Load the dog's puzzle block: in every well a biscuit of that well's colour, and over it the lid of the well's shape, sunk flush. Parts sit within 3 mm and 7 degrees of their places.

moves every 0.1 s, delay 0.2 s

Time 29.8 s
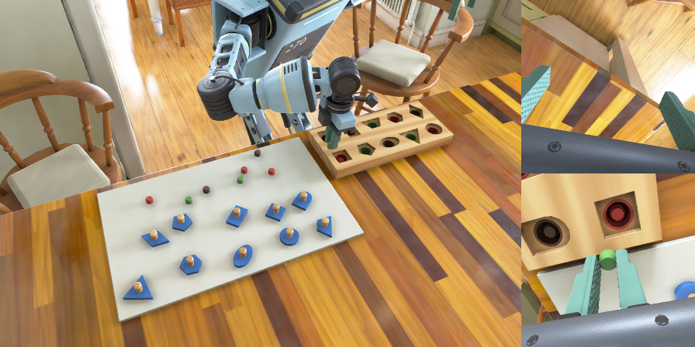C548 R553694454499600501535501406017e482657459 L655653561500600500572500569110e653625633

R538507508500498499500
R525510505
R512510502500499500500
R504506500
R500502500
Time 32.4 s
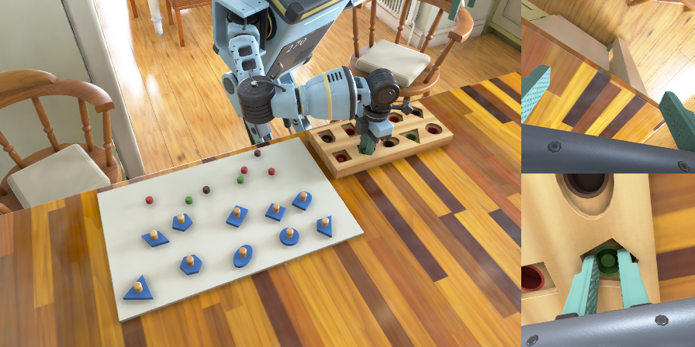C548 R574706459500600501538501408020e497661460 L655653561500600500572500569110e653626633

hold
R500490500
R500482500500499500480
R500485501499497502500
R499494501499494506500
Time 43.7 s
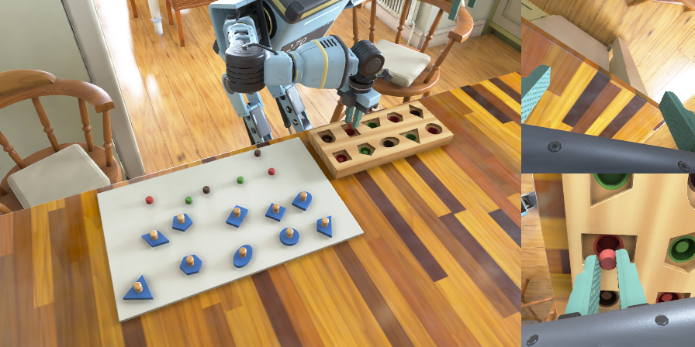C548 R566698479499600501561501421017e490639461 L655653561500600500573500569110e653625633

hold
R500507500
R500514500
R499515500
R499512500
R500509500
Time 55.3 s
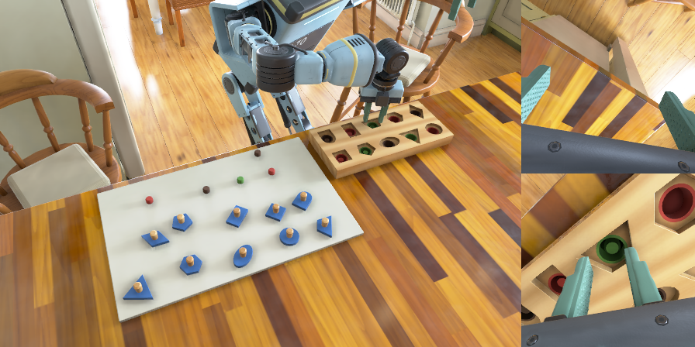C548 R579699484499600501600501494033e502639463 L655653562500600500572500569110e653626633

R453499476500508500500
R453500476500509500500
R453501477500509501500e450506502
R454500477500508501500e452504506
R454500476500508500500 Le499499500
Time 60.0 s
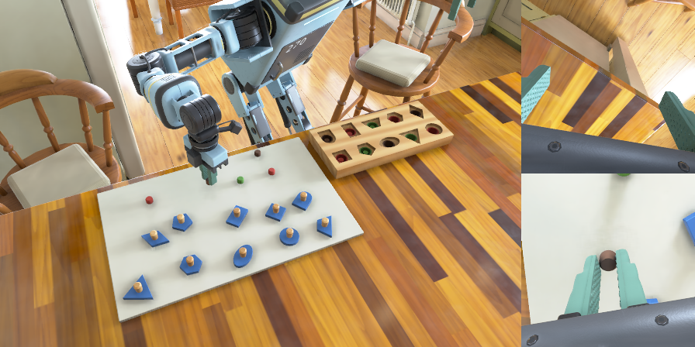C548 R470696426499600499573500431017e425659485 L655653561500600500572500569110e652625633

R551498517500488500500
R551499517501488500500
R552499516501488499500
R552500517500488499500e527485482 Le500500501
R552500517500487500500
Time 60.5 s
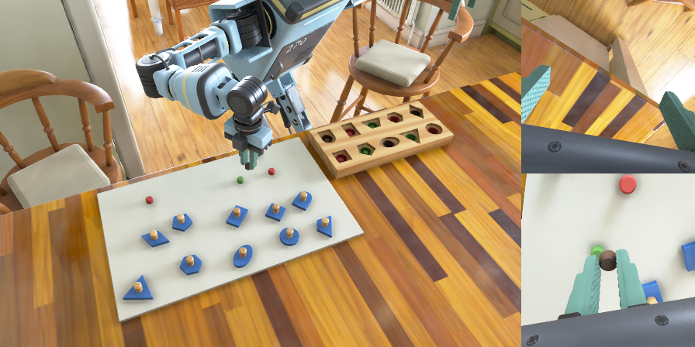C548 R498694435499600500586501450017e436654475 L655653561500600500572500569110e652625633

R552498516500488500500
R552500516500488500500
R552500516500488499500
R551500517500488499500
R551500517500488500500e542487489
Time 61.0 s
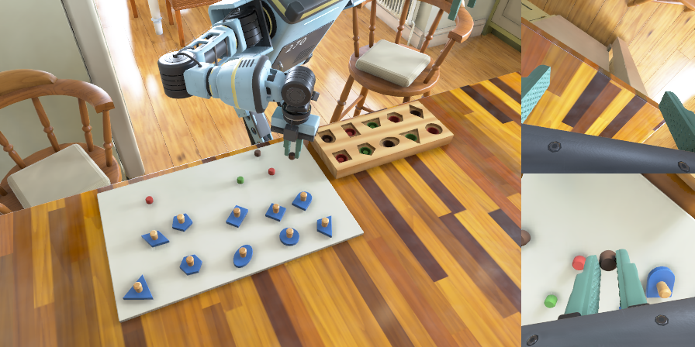C548 R527694444499600500596501471017e455646465 L655653561500600500572500569110e652625633

R552499517500488500500
R552499516500488500500
R552499516500487499500
R552500516500487499500
R552500517500488500500e551495502
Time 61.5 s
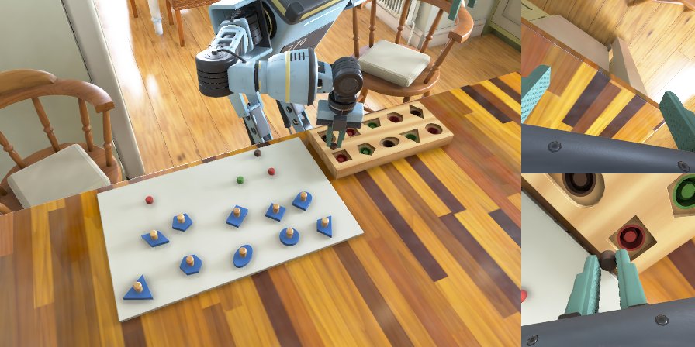C548 R552694453499600500600501492017e475642461 L655653561500600500572500569110e652625633

R552500517500488500500e551494506
R551501516500488499500e548495509
R544506514500488500500e545501510
R537507511500488499500
R523510507500490499500
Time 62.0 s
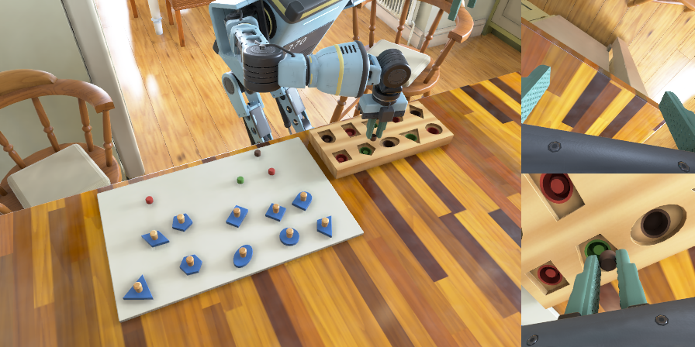C548 R583695463499600501598500518017e508639464 L655653561500600500572500569110e652625634

R511509503499493499500
R504507501
R501502500500499500500
R500500500
hold
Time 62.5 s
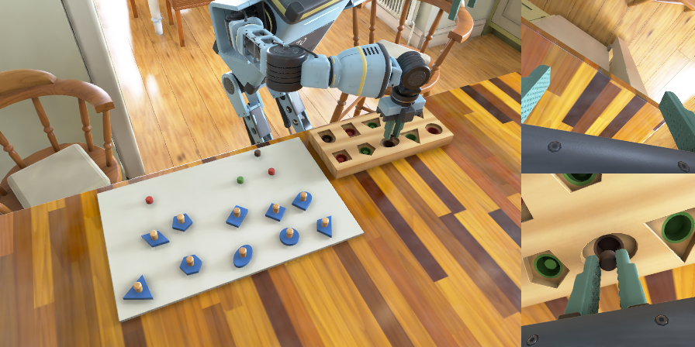C548 R592699466500600500595500530017e514642466 L655653561500600500573500569110e652625633

R500501500
R500507500
R499513501
R499515501
R500513500
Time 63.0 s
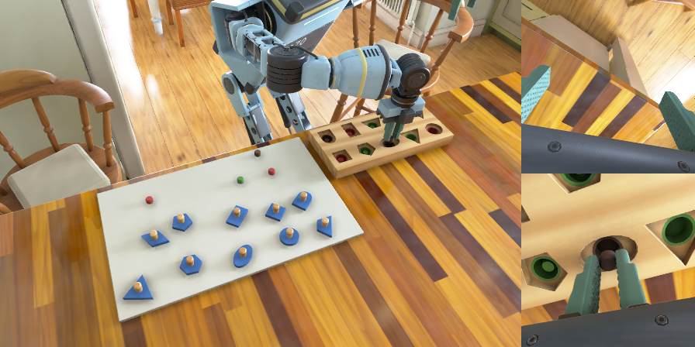C548 R592702467500600500595500531017e514643466 L655653561500600500572500569110e652625634

R500509499
R500505499
R500502500
R500501500500500500503
hold
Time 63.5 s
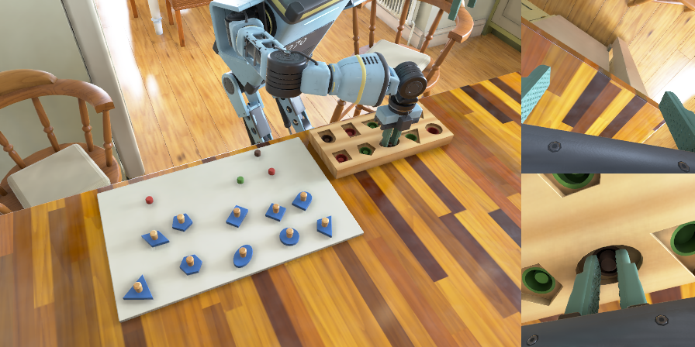C548 R592706466500600500595500531017e514645466 L655653561500600500572500569110e652625634

hold
hold
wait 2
R500490500
R497481500500501500513
R483478496500503500500
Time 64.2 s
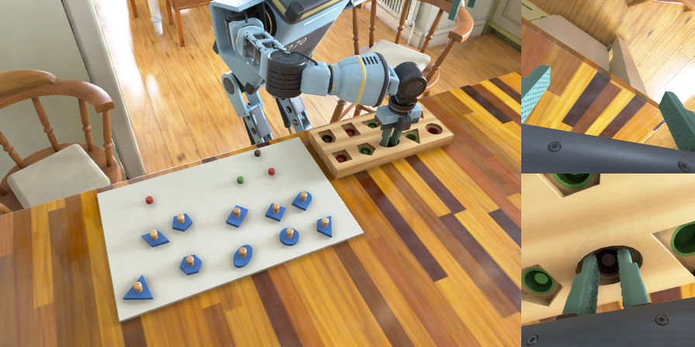C548 R592705466500600501595500531020e514645466 L655653561500600500572500569110e652625634

R467482490500505500500
R456490486500508500500
R452496485500510500500
R450500485500511500500e451498494
R450500485501511500500
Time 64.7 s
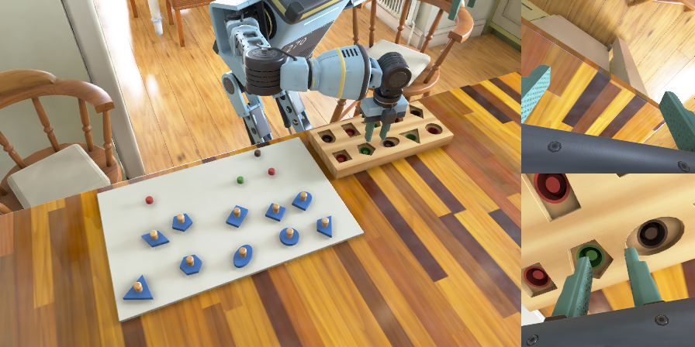C548 R577697462500600500598500521033e502642462 L655653561500600500573500569110e652625634

R450500485501511500500
R450501484500511501500
R451501484500511501500
R451501485500511500500
R450500485500512500500
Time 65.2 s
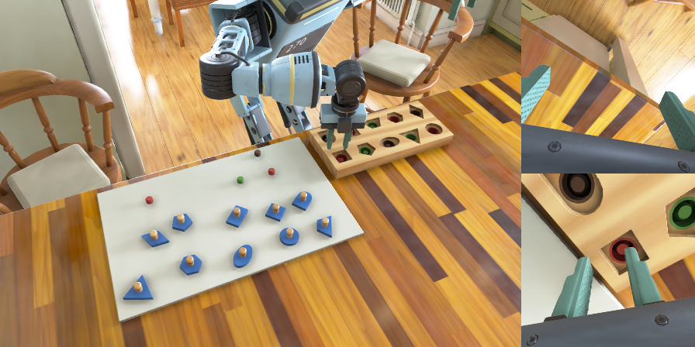C548 R547697452500600500600500498033e470644462 L655653561500600500573500569110e652625634

R450500485500511501500
R451500485500511501500
R451500484500511500500
R451501484500511500500
R451501485500511500500
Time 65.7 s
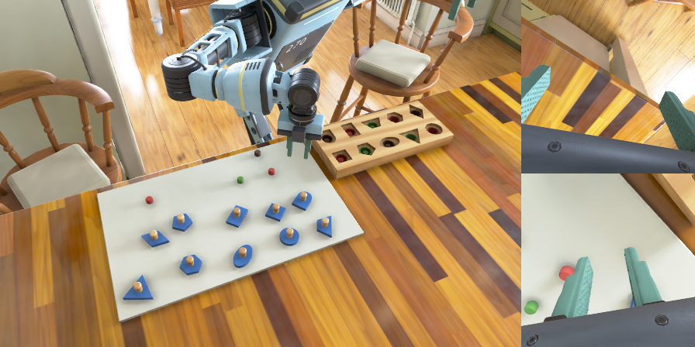C548 R519697443500600500597500477033e447650469 L655653561500600500572500569110e653625634

R450501485500511501500
R452501484500511501500
R457503486500512500500
R464506489500511500500
R475507492500509501500
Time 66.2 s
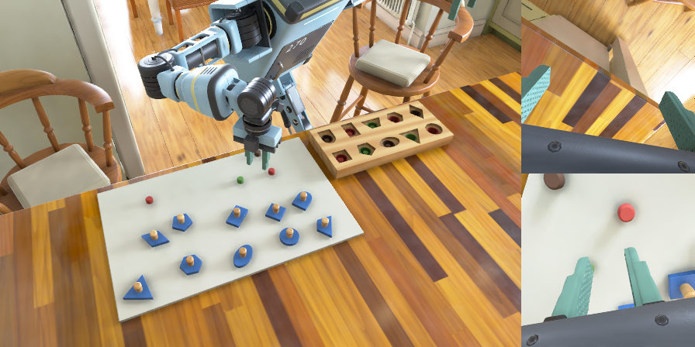C548 R493697435500600500590500456033e431656479 L655653561500600500572500569110e653625634

R487507496500506501500
R496504498500503500500
hold
R500500500
hold
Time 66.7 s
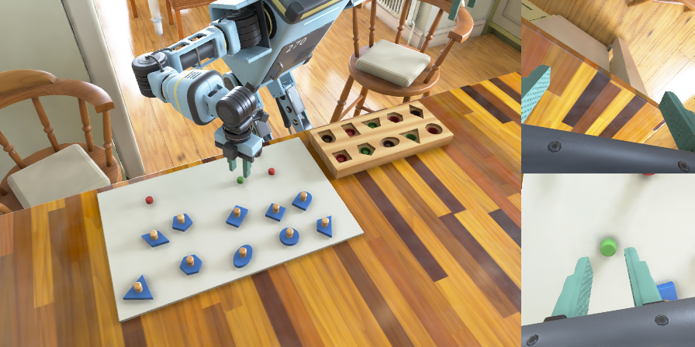C548 R486700432499600500585500447033e428658482 L655653561500600500572500569110e653625634

R500501500
R500507500
R500513501
R500514501
R500512500
R500508500
R500505500
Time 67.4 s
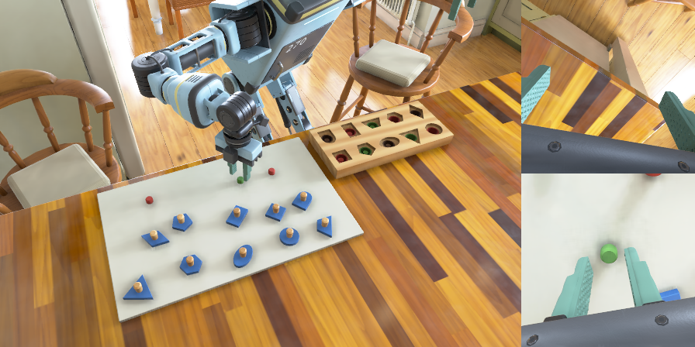C548 R486705433499600500585500448033e427658482 L655653561500600500573500569110e652625634

hold
R500501500
R501500500500500500482
hold
R500500500
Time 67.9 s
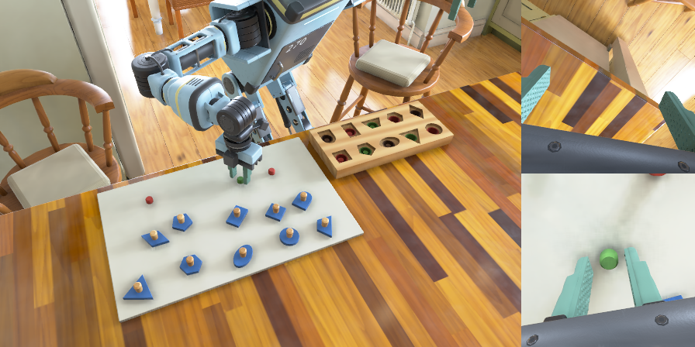C548 R486707433499600500585500448033e427658483 L655653561500600500573500569110e652625634

hold
R500499500
R500493500
R501486500
R508477503500499500500
R518472506500498500500
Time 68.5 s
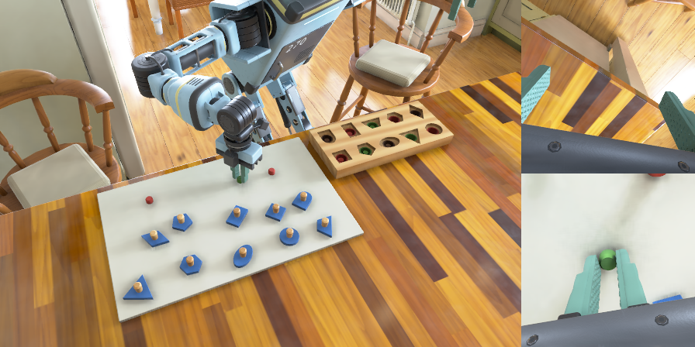C548 R486705433499600500585501448017e427658482 L655653561500600500572500569110e652625634

R532477511500497500500
R544485514500496500500
R550493516500495500500e527485480 Le500500499
R550498516500495500500
R549498516500496500500
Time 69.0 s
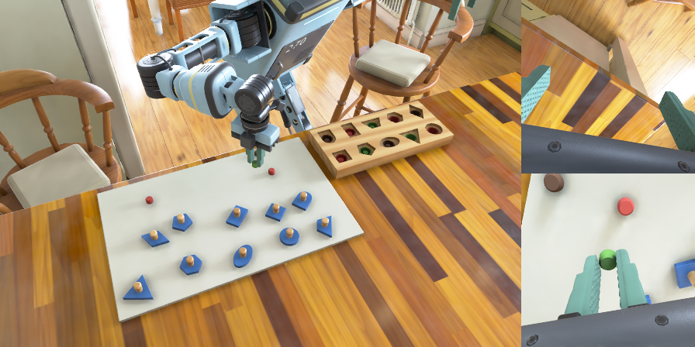C548 R499694437499600499587500451017e434655476 L655653561500600500572500569110e652625634

R550501517501496500500
R551500516501495500500
R550500516500495500500e541487485
R550499516500495499500e541486488
R550499516500495499500
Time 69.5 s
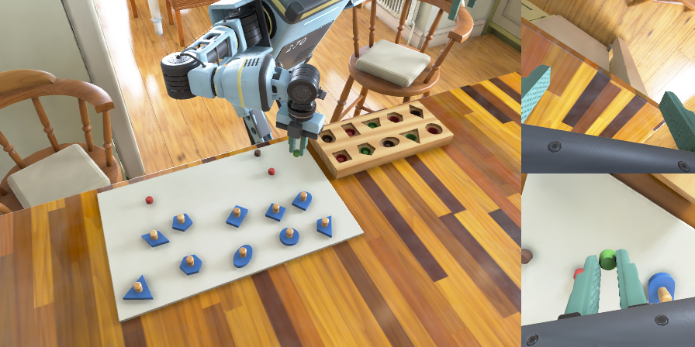C548 R530694447499600500592501460017e457646465 L655653561500600500572500569110e652625633

R550500516500496500500
R550500516500496500500
R550500516500495499500
R550499516500495499500e548491501
R550499516500495500500
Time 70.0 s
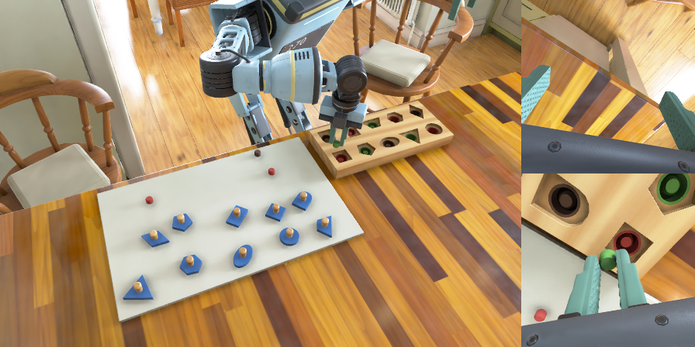C548 R557694456499600501595501468017e483641461 L655653561500600500572500569110e652625633

R551499516499495500500
R551500516500496499500
R550500516500496499500 L500500500
R550500516500495499500
R549502516499495499500
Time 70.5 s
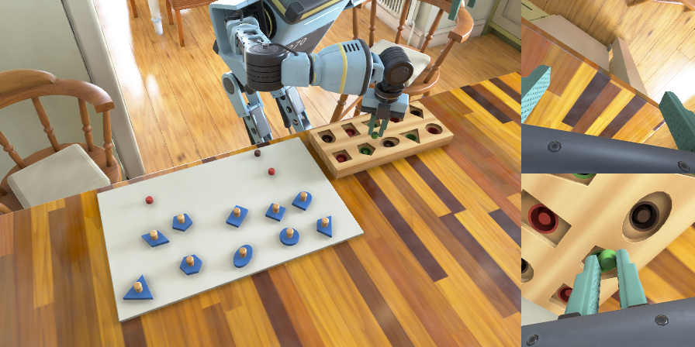C548 R582694465499600501597501476017e505639464 L655653561500600500572500569110e652625633

R544505514499495500500
R536508511500495500500
R523510506500496499500
R510510503
R503506501
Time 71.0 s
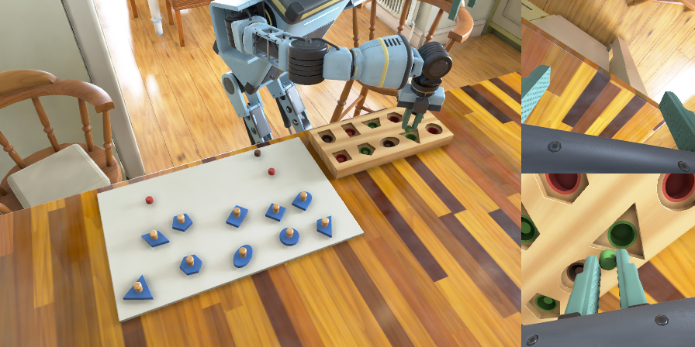C548 R607696473499600501599501485017e530642474 L655653561500600500572500569110e652625633

hold
R500500499
hold
hold
R500500500500499500500
R500501500
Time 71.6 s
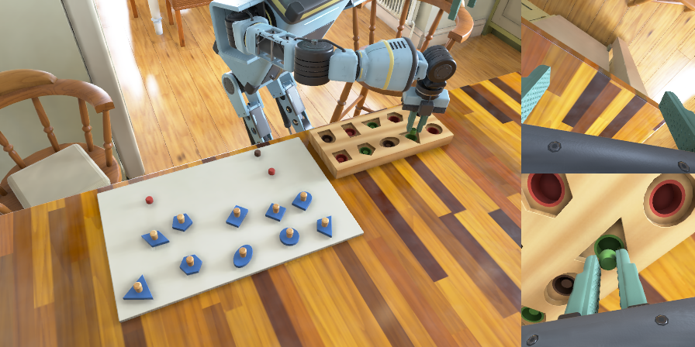C548 R610699474500600501599500487017e532643475 L655653561500600500572500569110e652625633

R500504500
R500506500
R500506500
R500505500
R500506501
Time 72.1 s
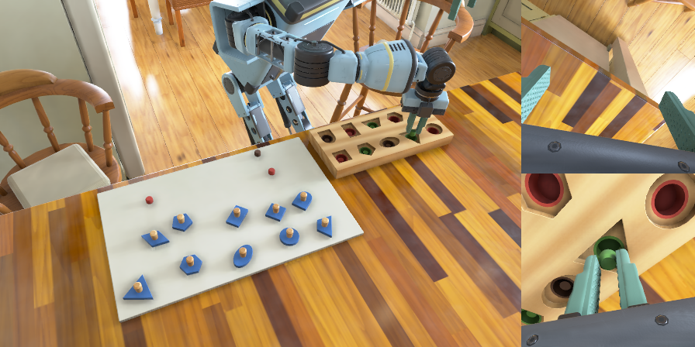C548 R610701474500600501599500488017e532644475 L655653561500600500572500569110e652625633

R500506501e499499500
R500506500
R500505500
R500506500
R500505500
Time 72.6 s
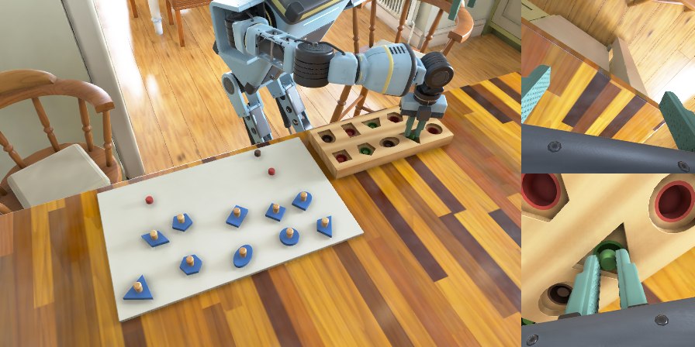C548 R610704474500600501599500488017e532645475 L655653561500600500572500569110e653625633

R500504500
R500503500
R500502499
R500501499500500500503
hold
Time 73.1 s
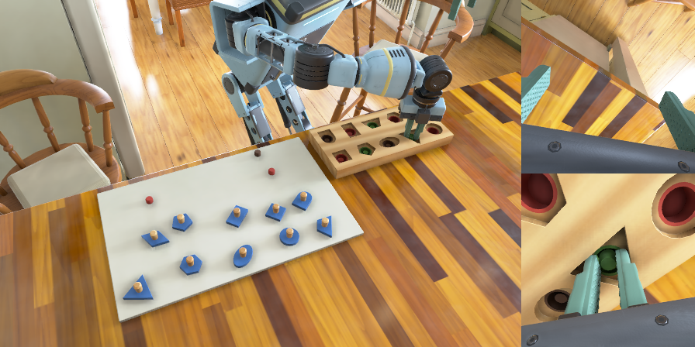C548 R610706474500600501599500488017e532646475 L655653561500600500572500569110e653625633

hold
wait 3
R500500500500500500497
hold
R500497501
R500488501
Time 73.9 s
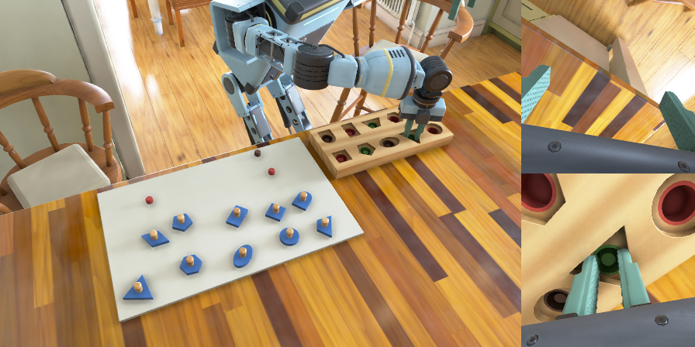C548 R610706474500600501599500488017e532646475 L655653561500600500573500569110e653625633

R495480499500500500516
R481479494500501500500
R466484489
R456491486501502500500
R452497485501502500500
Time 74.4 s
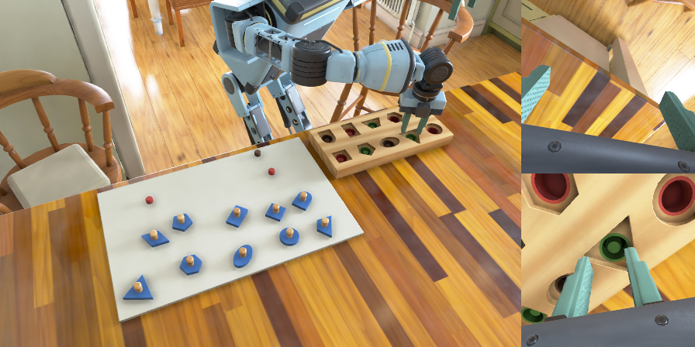C548 R604698472500600500599500487033e524642471 L655653562500600500572500569110e653625634

R452500485500502500500
R452501485500502501500e453498487
R451501485500502501500e452499490
R452500485500502501500e454501493
R452501485500503501500e452502496
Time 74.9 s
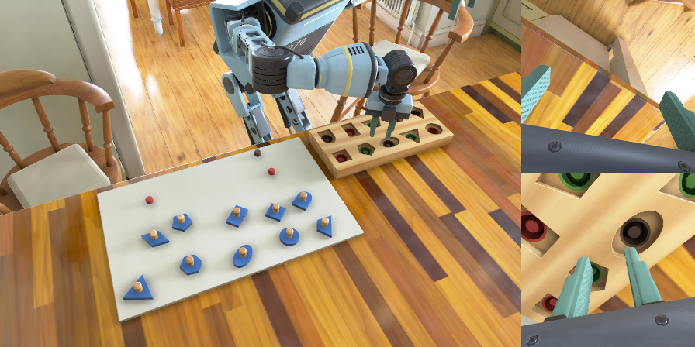C548 R578697464500600500599500483033e498641462 L655653561500600500573500569110e652625634

R452500485
R452500485501502500500
R452500485501502500500
R452500485500502500500
R452500485500502501500
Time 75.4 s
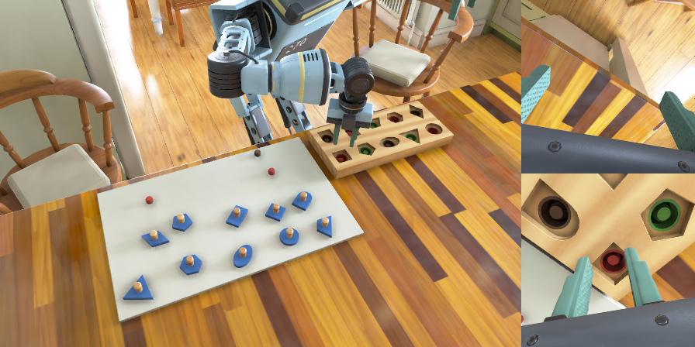C548 R552697455500600501598500479033e472644461 L655653561500600500572500569110e652626633

R452501485500502501500
R452501485500502500500e460506514
R452501485500502500500
R454502485500502500500
R459505487500503501500
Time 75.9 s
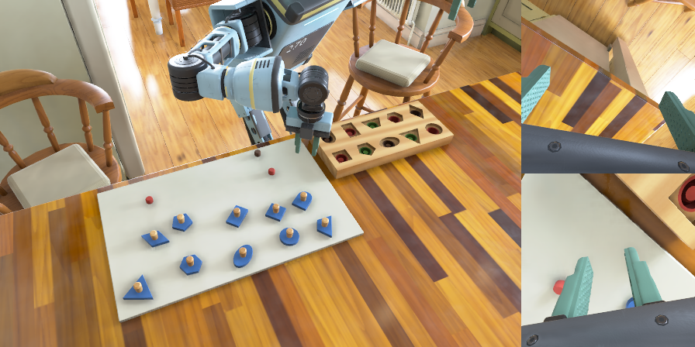C548 R525697446500600500597500475033e448649468 L655653561500600500573500569110e652625634

R467506490
R480507493500502500500
R490506496
R496504499
hold
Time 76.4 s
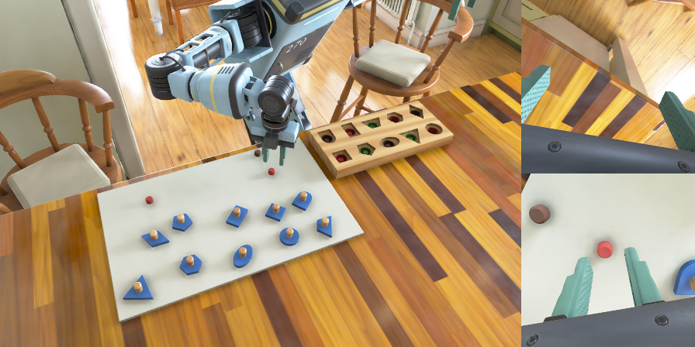C548 R508699441500600500596500472033e438653474 L655653561500600500573500569110e653625634

hold
R501506499
R501513499
R500514500
R500512500
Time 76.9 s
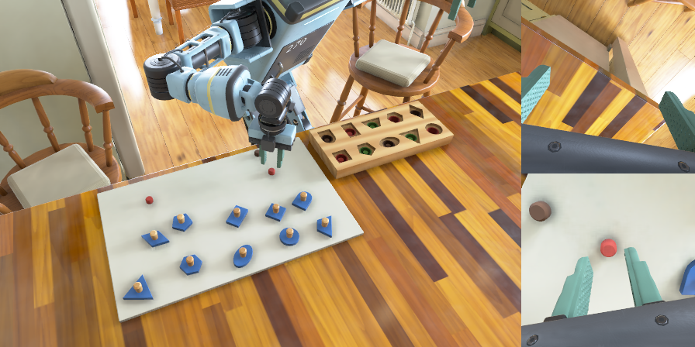C548 R507702440500600500596500471033e438654474 L655653561500600500572500569110e652625633

R500508500
R500505500
hold
R500501500
R500501500500500500482
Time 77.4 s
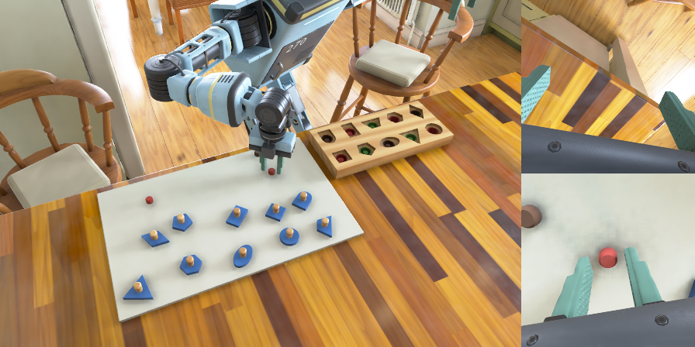C548 R507707440500600500596500471033e437655474 L655653561500600500572500569110e652625633

hold
hold
hold
R500498500
R500493500
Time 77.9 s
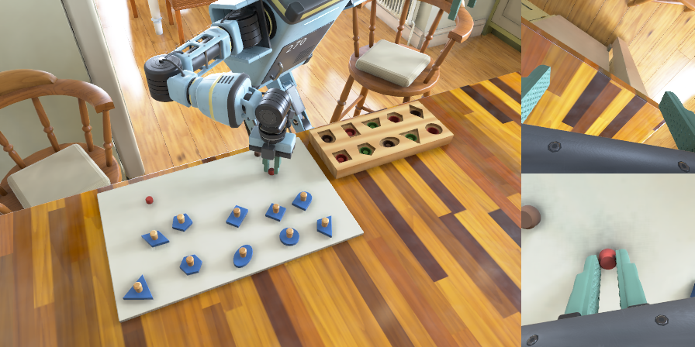C548 R507707440500600500596500471017e437655474 L655653561500600500573500569110e653625633

R502486501
R508477505
R516472510500499501500
R530476516500498501500
R541485522500498500500e528484486
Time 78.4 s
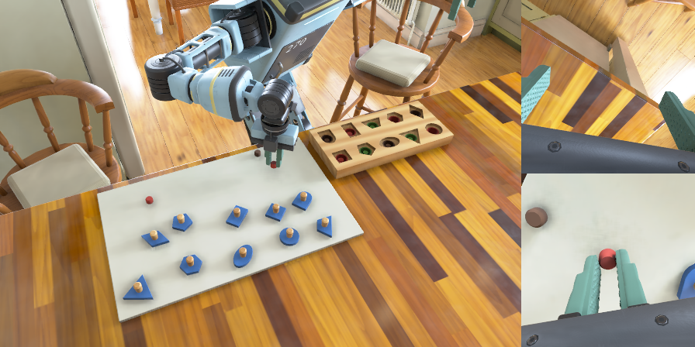C548 R511698443500600500596500472017e440653472 L655653561500600500572500569110e653625633

R546493525500498500500
R546497526500498500500
R546500526501498500500
R547500526500498499500e542489488
R547500526500498499500e542487491
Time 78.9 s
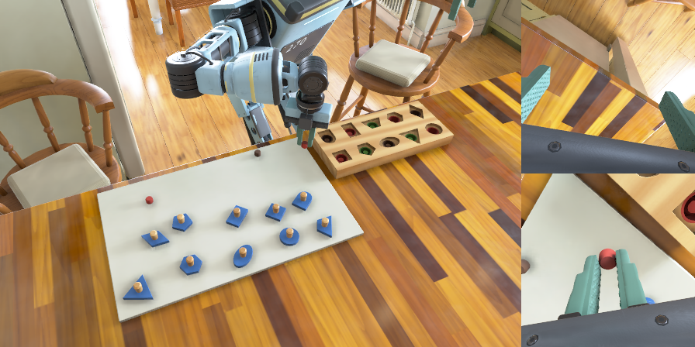C548 R535694456499600500597501476017e458646464 L655653561500600500572500569110e652625633

R547500526500498500500e545488493
R546500525500498500500e546492495
R547499525500498499500e547493498
R547500526500498499500e547493501
R547500526500497500500e548494504
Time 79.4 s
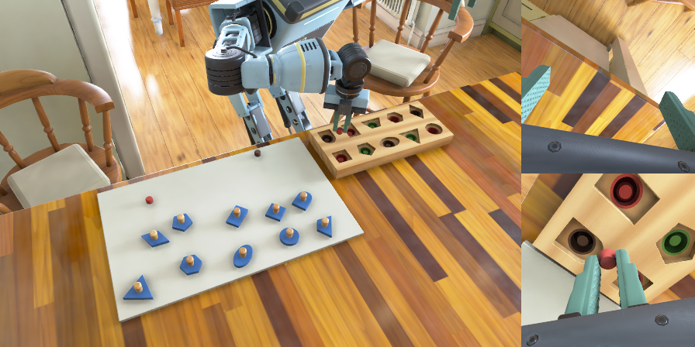C548 R561694471500600500598500479017e484640461 L655653561500600500572500569110e652625634

R547499525e550493508
R546501525500498500500
R547501525500498499500
R546502525500498499500
R541504523500497499500
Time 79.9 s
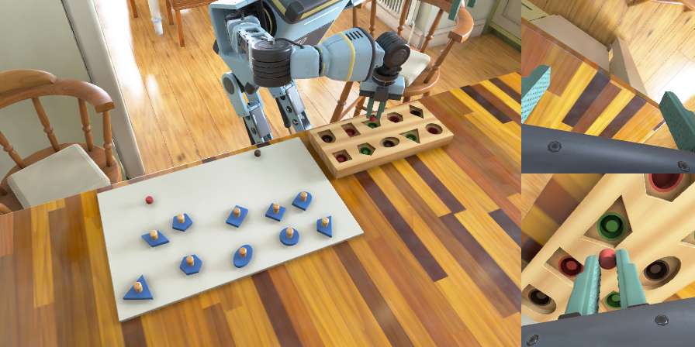C548 R586694485499600501599501484017e511637466 L655653561500600500572500569110e652625633

R533507519
R521509511500498499500
R510510505
R503507501
Re501498501
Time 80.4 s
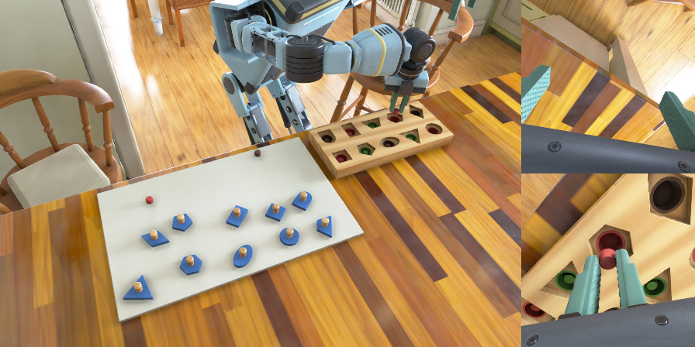C548 R601698494500600501599500487017e526640472 L655653561500600500573500569110e653625634

hold
hold
R500507500
R500514499
R500515499
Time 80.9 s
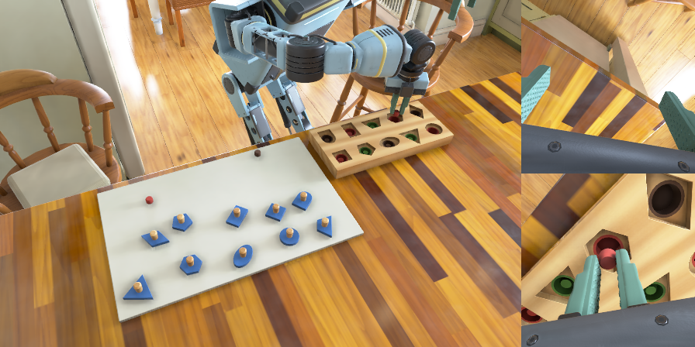C548 R602700494501600501599500487017e527640472 L655653561500600500572500569110e652625633

R500512500
R500509501
R500506500
hold
R500500500500500500503
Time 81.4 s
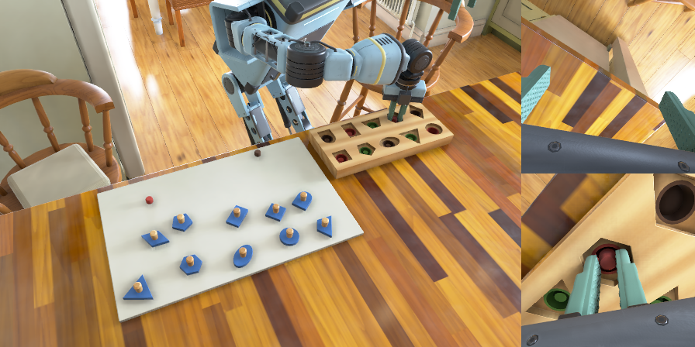C548 R602706494500600501599500487017e527643472 L655653561500600500572500569110e653625633

hold
hold
hold
hold
hold
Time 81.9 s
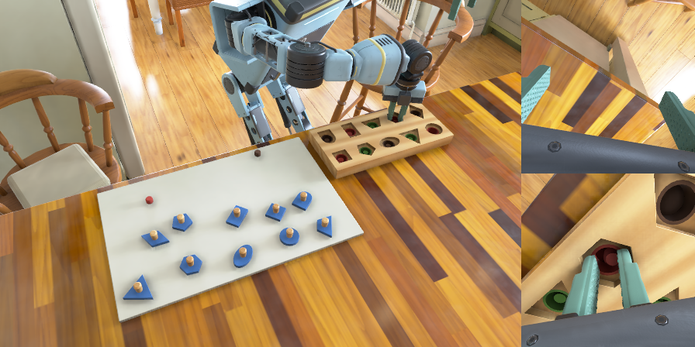C548 R602706494500600501599500487020e527643472 L655653561500600500573500569110e653625633

R500490500
R500482500500500500480
R500485500498502501500
R500494499495505502500
R501498498492508504500
R501499498491511505500
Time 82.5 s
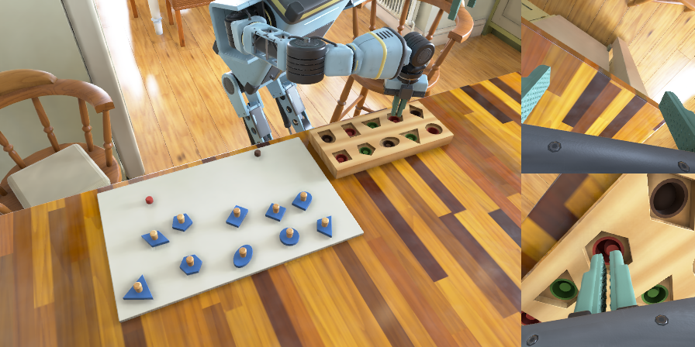C548 R602700494499600498599501484000e528640473 L655653561500600500572500569110e653625633

R501499499490511505500
R500499498489511506500
R499499498490512507500
R499499499491511507500
R500499499491511507500
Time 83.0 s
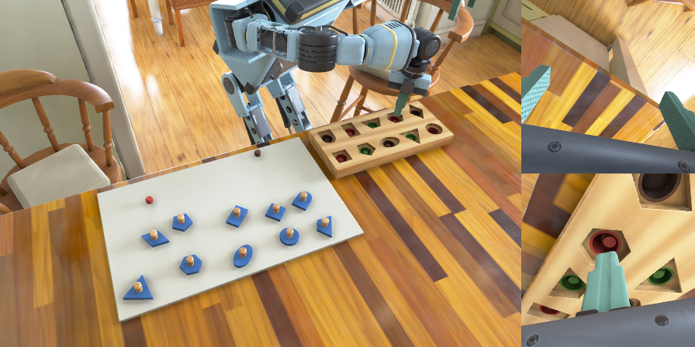C548 R602700493486597481593506463000e536636480 L655653561500600500572500569110e652625633

R500499500491511508500
R499498500491511508500e519497520
R498498500492511508500e518495521
R498498500494509507500
R499499499496506505500e510496514
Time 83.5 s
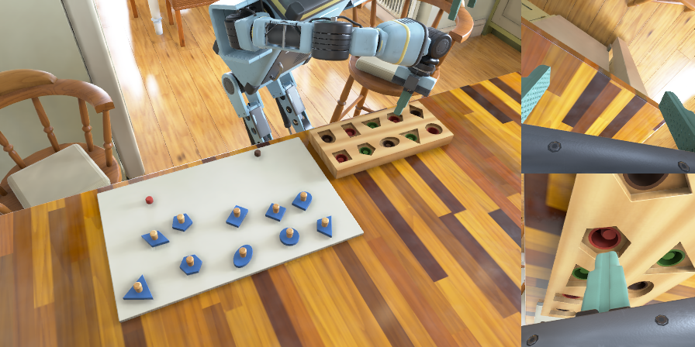C548 R601700493466589470582512443000e546635490 L655653561500600500572500569110e653626633

R500500499498503503500
R500499500499501501500
hold
hold
R500508500
